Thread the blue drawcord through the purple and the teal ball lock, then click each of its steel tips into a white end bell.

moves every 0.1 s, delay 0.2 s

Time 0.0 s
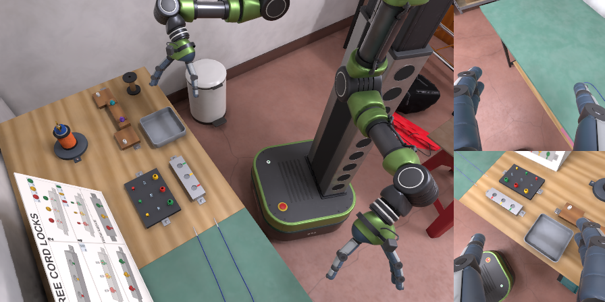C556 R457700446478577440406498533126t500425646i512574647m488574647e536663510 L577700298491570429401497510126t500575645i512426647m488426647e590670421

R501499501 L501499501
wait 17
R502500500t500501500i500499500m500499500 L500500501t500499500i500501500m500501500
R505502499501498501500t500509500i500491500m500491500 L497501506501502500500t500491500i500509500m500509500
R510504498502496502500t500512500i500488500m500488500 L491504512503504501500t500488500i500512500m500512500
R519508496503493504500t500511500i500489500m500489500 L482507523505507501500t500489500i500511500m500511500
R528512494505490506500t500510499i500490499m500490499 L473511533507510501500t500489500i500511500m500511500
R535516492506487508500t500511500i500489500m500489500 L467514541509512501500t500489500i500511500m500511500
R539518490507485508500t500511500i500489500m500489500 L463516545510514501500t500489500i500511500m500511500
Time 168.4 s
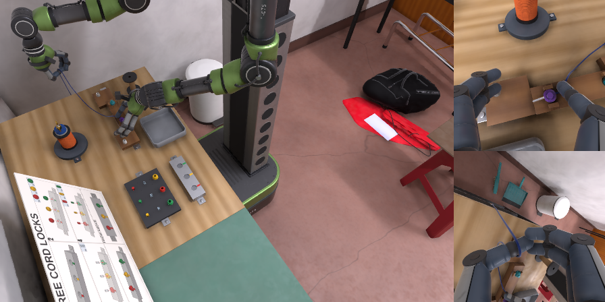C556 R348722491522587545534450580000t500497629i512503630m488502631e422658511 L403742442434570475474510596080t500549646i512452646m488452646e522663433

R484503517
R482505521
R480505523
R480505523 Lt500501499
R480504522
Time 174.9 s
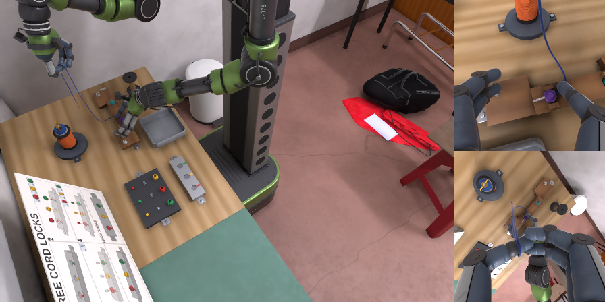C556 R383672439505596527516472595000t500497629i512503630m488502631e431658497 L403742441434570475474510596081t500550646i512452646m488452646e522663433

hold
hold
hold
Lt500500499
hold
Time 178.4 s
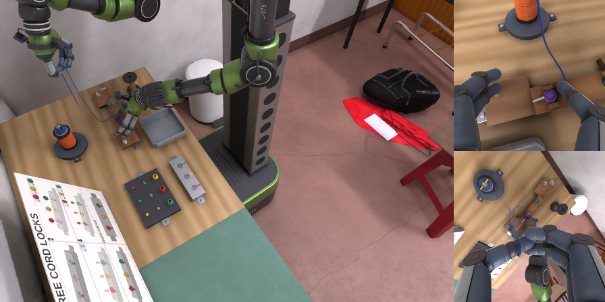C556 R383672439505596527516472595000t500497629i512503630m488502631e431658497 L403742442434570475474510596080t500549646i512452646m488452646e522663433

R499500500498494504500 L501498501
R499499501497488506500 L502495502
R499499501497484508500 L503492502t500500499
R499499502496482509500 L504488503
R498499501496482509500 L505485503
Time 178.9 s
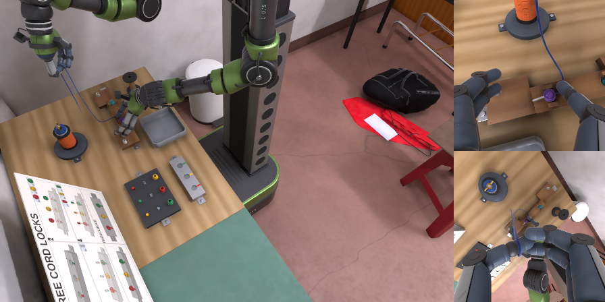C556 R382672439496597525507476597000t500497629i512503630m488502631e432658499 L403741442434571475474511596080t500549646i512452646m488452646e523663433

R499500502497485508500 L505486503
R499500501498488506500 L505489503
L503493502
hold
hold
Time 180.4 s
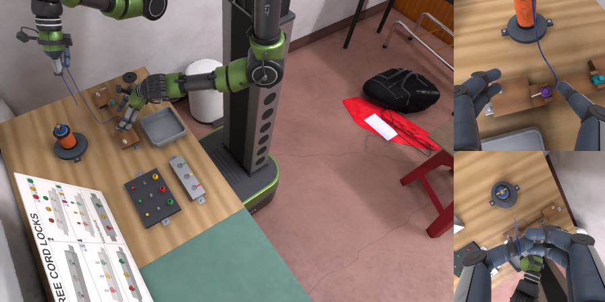C556 R381672439481597518489480597000t500497629i512503630m488502631e435660503 L405736443434571474474511596080t500549645i512452646m488452646e526663432

R501500501
hold
hold
hold
hold
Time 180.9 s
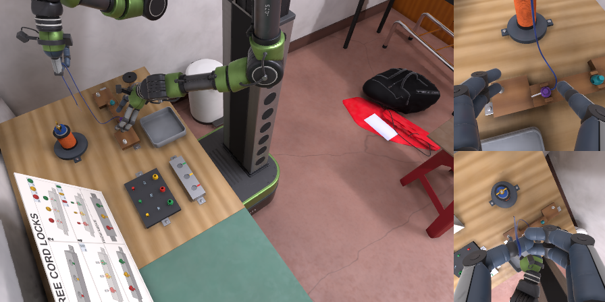C556 R381672439481597518489480597000t500497629i512503630m488502631e436660503 L405736443434571474474511596080t500549645i512452646m488452646e526663432

R501499501499498501500 L501498499502501501500t500498500i500502500m500502500
R500499501499495503500 L502496497504501502500t500490492i500510491m500510492
R500499500498490505500 L503492494508502504500t500488488i500512488m500512489
R499499500497486507500 L504489492511503506500t500486485i500514485m500514485
R499499500496482509500 L504486490514504507500t500488490i500512491m500512490
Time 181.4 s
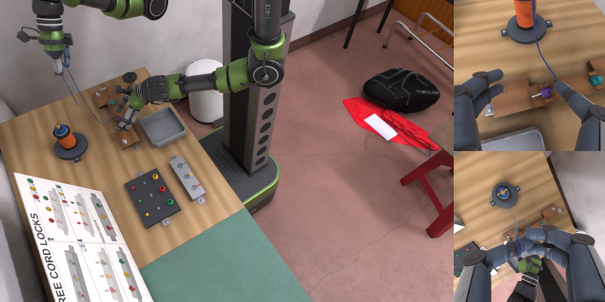C556 R380672439478596516484480597000t500497629i512503630m488502631e436660504 L405735442432570478475506597062t500540639i512462640m488461640e528663433

R499499501496481510500 L503484488515504509500t500489495i500511496m500511495
R498499501496480510500 L503483487516504509500t500490499i500510499m500510499
R498499501496480510500 L503483487516504510500t500487500i500513500m500512500
R498499500495479510500 L501484488516505510500t500488500i500512500m500512500
R498499500495479510500 L498485489516505510500t500497498i500502499m500502499
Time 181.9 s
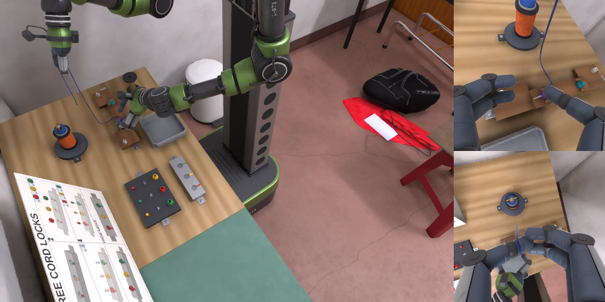C556 R379672438463593503461482590000t500497629i512503630m488502631e440662509 L406729437424565497482483597028t500523630i512478631m488478631e531662436

R498499500495479510500 L493487490516504510500t500497499i500503499m500503499
R498499501496480510500 L489489492516504509500t500498499i500502499m500502499
R498499501496480510500 L486491492516504509500t500493498i500505499m500505499
R498499501496482509500 L484491492516505509500t500500501i500500501m500500501
R498499501497486507500 L483492492516505509500t500498499i500502499m500502499
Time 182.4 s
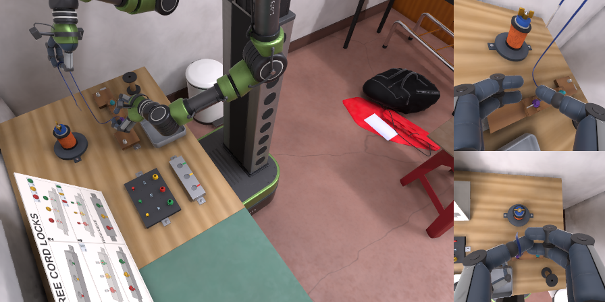C556 R377672438451585482437480575000t500497629i512503630m488502631e445663515 L403723434416550518493457590011t500514628i512486630m488486630e524663436

R499499501498490505500 L483492493516504509500t500501502i500501501m500501501
R500499500499494503500 L483492493516504509500t500498499i500502499m500502499
L483492494515504509500t500495498i500504499m500504499
L482492496513504508500t500500501i500500501m500501500
R501500501 L481494499511503506500t500502501i500499501m500500501
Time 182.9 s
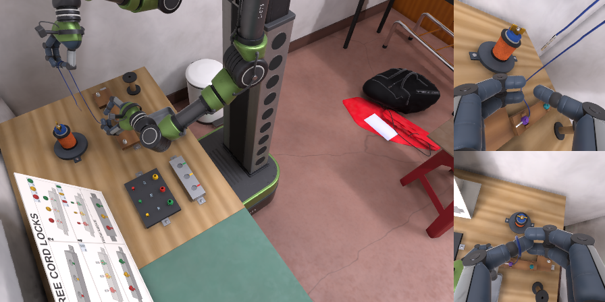C556 R377672437449582474430478568000t500497629i512503630m488502631e446663518 L396720431412535532505439579008t500512628i512488630m488487630e509663430

L480496503
L480498507504501502500
L484499507
R501499501 L489499506
hold
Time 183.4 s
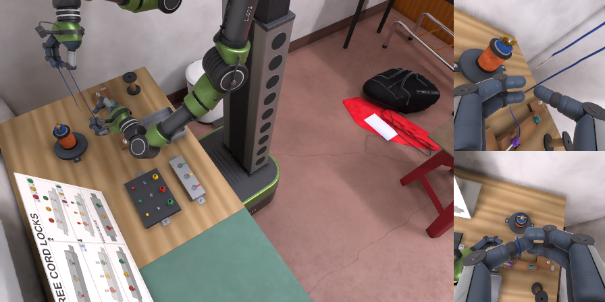C556 R377672438449582474430478567000t500497629i512503630m488502631e446663518 L387718432411526538511432572010t500514629i512487631m488488631e497661425

hold
hold
hold
hold
hold
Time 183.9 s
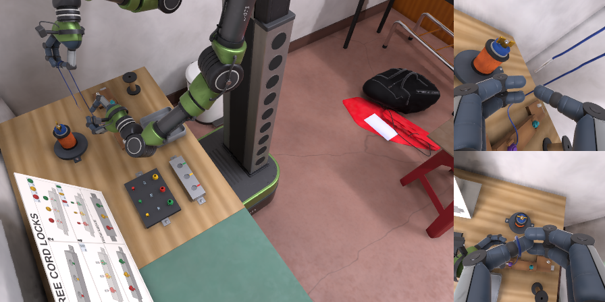C556 R377672438449582474430478567000t500497629i512503630m488502631e446663518 L386718433411526538511432572010t500514629i512487631m488488631e495661425

hold
hold
hold
hold
hold
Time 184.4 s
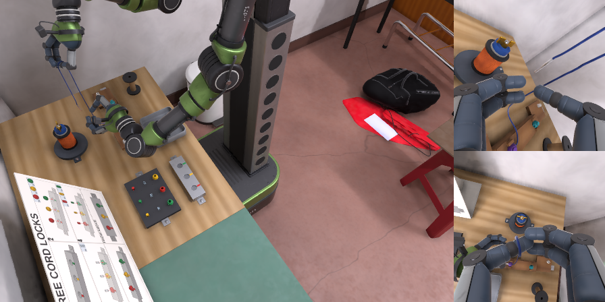C556 R377672438449582474430478567000t500497629i512503630m488502631e446663518 L386718433411526538511432572010t500514629i512487631m488488631e495661425

hold
hold
hold
hold
hold
hold
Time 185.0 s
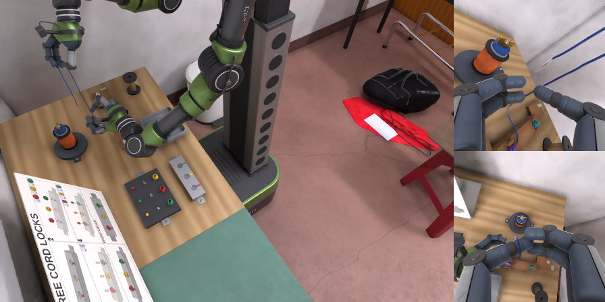C556 R377672438449582474430478567000t500497629i512503630m488502631e446663518 L386718433411526538511432572010t500514629i512487631m488488631e495661425

hold
hold
hold
hold
hold
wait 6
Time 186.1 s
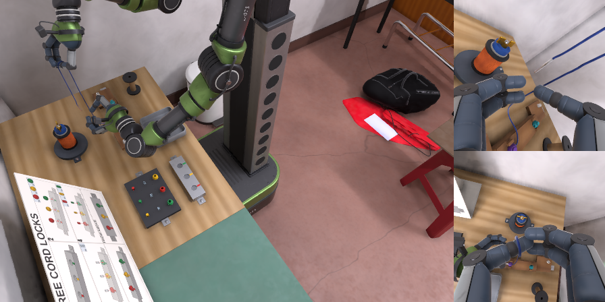C556 R377672438449582474430478567000t500497629i512503630m488502631e446663518 L386718433411526538511432572010t500514629i512487631m488488631e495661425

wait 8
L499498501501500501500
L497497502501500502500
L494495503503501504500
L491494503504501506500
L490494504504501506500
L490496504503500504500
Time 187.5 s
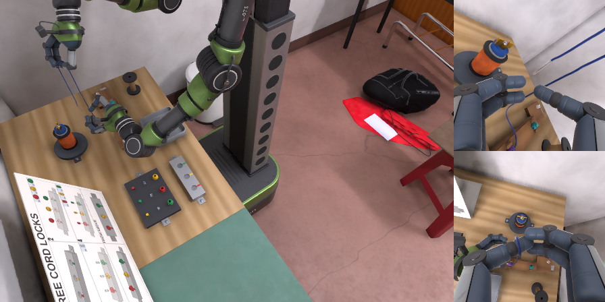C556 R377672438449582474430478567000t500497629i512503630m488502631e446663518 L384717433410523538513430571010t500514629i512487631m488488631e491660423

L492498504
L493499504
L495499503500500501500
L496500503
hold
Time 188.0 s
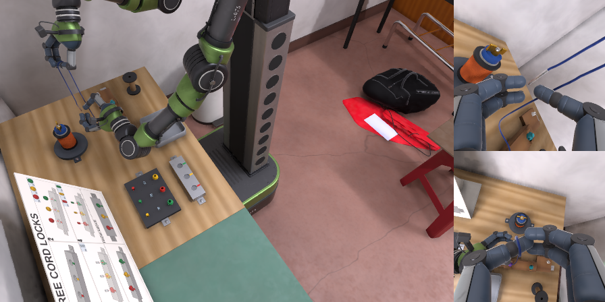C556 R377672438449582474430478567000t500497629i512503630m488502631e446663518 L380716434410517539516429568010t500514629i512487631m488488631e484657422

hold
hold
hold
hold
hold
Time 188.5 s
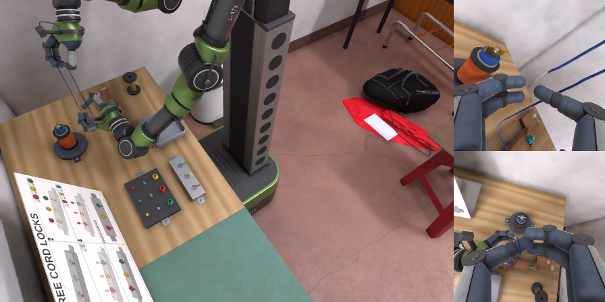C556 R377672438449582474430478567000t500497629i512503630m488502631e446663518 L379716435410517539517429568010t500514629i512487631m488488631e482657421

hold
hold
Li500501500m500501500
Lt500495500i500505500m500505500
hold
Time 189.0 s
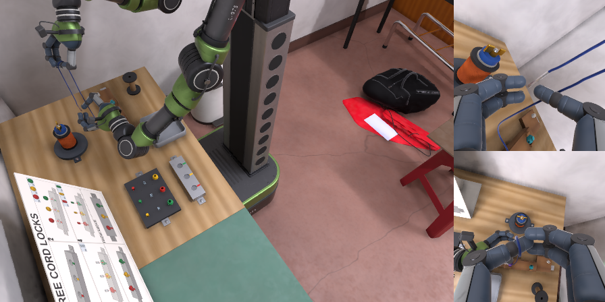C556 R377672438449582474430478567000t500497629i512503630m488502631e446663518 L379716435410517539517429568010t500514629i512487631m488488631e482657421

Li500505500m500505500
Lt500495500i500505500m500505500
Lt500495500i500504500m500504500
Lt500499499i500501499m500501499
Lt500496498i500504498m500504498
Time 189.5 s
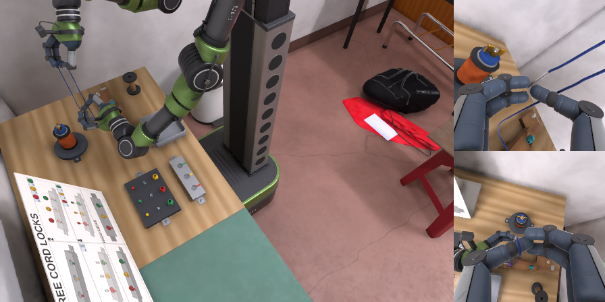C556 R377672438449582474430478567000t500497629i512503630m488502631e446663518 L379716435410517539517429568000t500508629i512494631m488494631e482657421

Lt500493496i500506497m500506497
Lt500492496i500507497m500506497
Lt500494496
Lt500496497i500504498m500504498
Lt500496498
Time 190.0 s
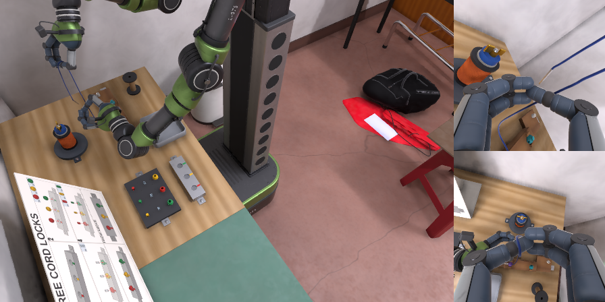C556 R377672438449582474430478567000t500497629i512503630m488502631e446663518 L379716435410517539517429568000t500504628i512497629m488497629e482657421

hold
Lt500499500i500501500m500501500
Lt500501501i500500501m500500501
hold
hold
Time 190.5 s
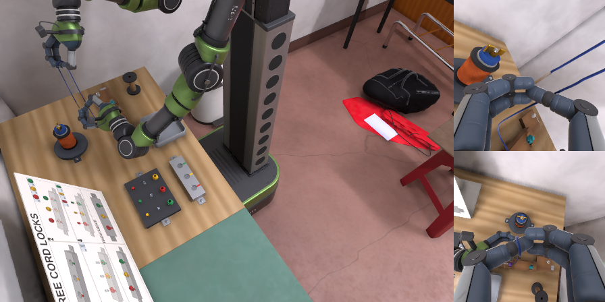C556 R377672438449582474430478567000t500497629i512503630m488502631e446663518 L379716435410517539517429568000t500505629i512497630m488497630e482657421

hold
hold
hold
L503499500i500499500m500500499
L504498499t500503500i500496500m500496500
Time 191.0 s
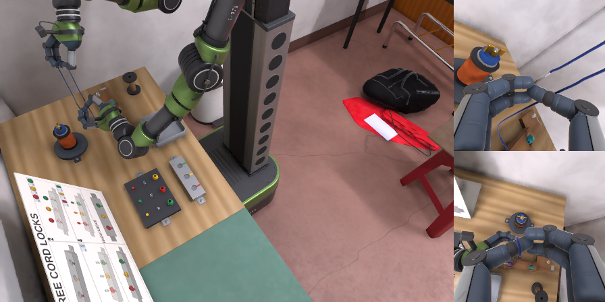C556 R377672438449582474430478567000t500497629i512503630m488502631e446663518 L379716435410517539517429568000t500506629i512496631m488496631e482657421

L504499499t500507501i500492500m500492500
Lt500508500i500492499m500491500
L502499500t500506500i500494500
hold
Lm500499500
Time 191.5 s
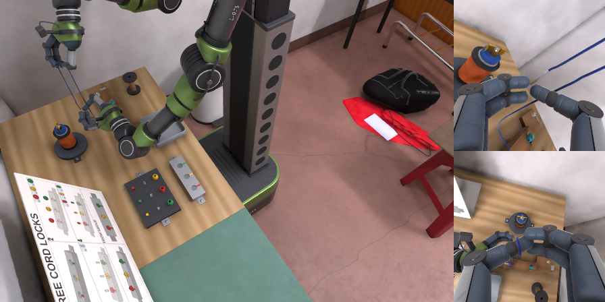C556 R377672438449582474430478567000t500497629i512503630m488502631e446663518 L380716435410517539517429568007t500513629i512489630m488488630e484657421

hold
hold
hold
hold
hold
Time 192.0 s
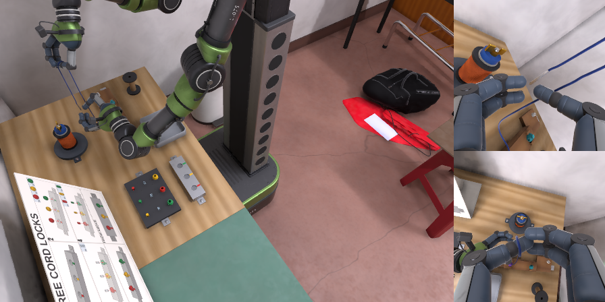C556 R377672438449582474430478567000t500497629i512503630m488502631e446663518 L380716435410517539517429568010t500514629i512488631m488487631e484657421

hold
hold
hold
hold
hold
